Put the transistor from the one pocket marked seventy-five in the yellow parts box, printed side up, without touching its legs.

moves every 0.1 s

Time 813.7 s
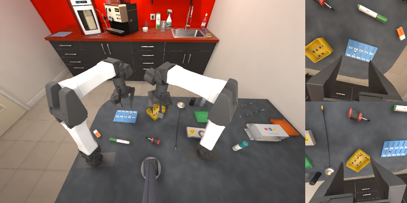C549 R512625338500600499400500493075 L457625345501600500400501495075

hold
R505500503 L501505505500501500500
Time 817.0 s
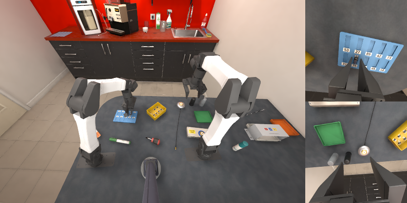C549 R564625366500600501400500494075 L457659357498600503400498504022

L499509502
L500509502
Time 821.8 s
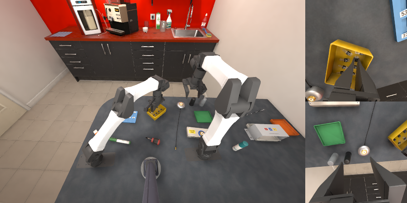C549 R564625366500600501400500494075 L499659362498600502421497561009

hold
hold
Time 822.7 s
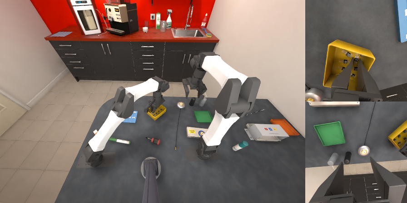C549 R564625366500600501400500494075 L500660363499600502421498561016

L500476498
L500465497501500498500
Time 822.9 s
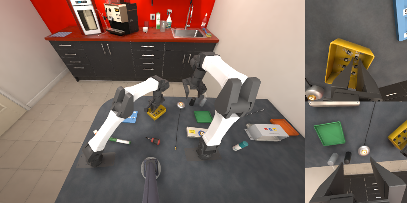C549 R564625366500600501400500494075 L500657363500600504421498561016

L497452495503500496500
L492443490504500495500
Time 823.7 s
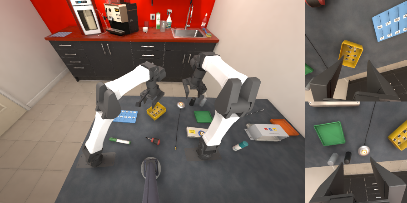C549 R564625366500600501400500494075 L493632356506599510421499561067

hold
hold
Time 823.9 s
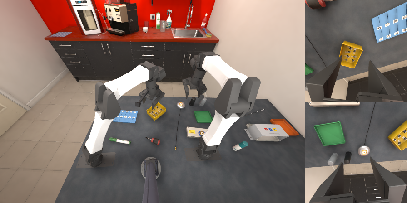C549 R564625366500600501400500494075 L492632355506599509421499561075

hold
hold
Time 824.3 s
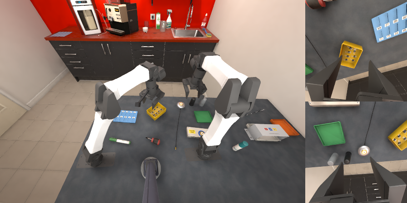C549 R564625366500600501400500494075 L492632355506599509421499561075

hold
hold
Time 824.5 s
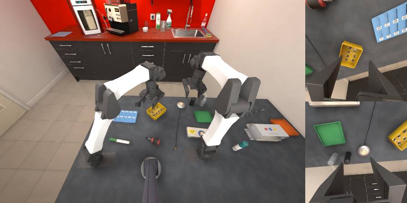C549 R564625366500600501400500494075 L492632355506599509421499561075

done
